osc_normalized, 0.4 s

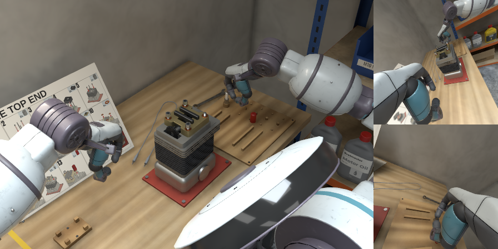R 658 -568 946, 1 -2 -100, 94 -33 2, 1, tips 24 41 133, 27 71 135, 8 55 81. L 617 -43 1047, 1 0 -100, -49 87 0, 12, tips 24 -35 134, 26 -81 136, 9 -54 93. Base. Camera -30 322 1786, 55 -53 -65, -70 -71 -1

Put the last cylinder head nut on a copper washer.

[-0.110, 0.374, 0.233, -0.003, 0.001, 0.015, 1.00, 0.000, 0.000, 0.000, 0.000, 0.000, 0.000, 0.000, 0.000, 0.000, 0.000, 0.000, 0.000, 0.000, 0.000, 0.000, 0.80, 0.000, 0.000, 0.000, 0.000, 0.000, 0.000, 0.000, 0.000, 0.000, 0.000, 0.000, 0.000]
